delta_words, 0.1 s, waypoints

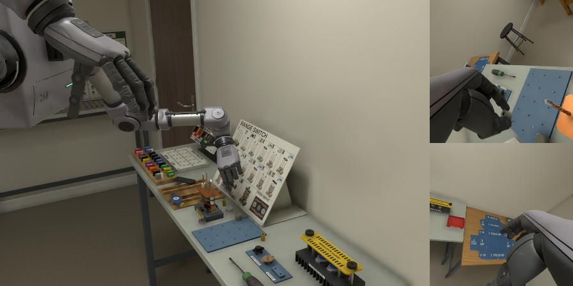R -163 152 599, 0 100 0, 99 0 -11, 96, tips 15 -12 123, 26 105 124, 5 106 125, -16 106 122, -40 102 103. L 31 612 1279, 27 96 -10, 8 8 99, 1, tips 14 -35 125, 21 -58 126, 5 -44 67, -12 -41 60, -27 -39 54. Base. Camera 752, -1 33 94, 100 4 0

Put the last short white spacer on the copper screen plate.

R left 1 tipaway 0 L left 37 up 25 away 27 cw 7 tipleft 1 close 1t502493498i499507498m500500500r500500499l500500499 B500500500
